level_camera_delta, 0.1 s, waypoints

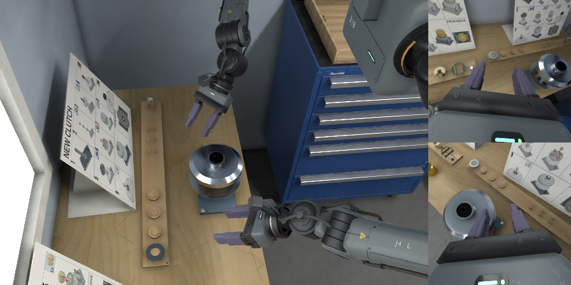R -20 899 847, -45 72 -53, -81 -9 57, 48. L 52 858 503, -78 57 26, 31 0 95, 60. Base. Camera 1073, 2 75 66, 100 -3 0

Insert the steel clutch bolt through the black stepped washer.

R485507522508493496501 L501500501 B500500500
